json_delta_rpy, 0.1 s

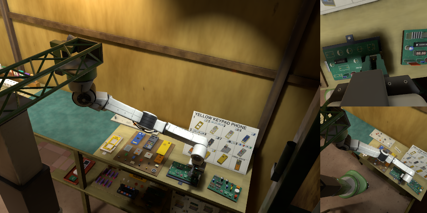R 555 -589 894, 25 1 -97, 4 -100 0, 19. Base. Camera -507 -770 2084, 76 32 -57, 43 -90 7

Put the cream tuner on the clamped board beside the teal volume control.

{"arm": {"position": {"x": 0.2, "y": -0.4, "z": -0.4}, "grip": 0.14}}
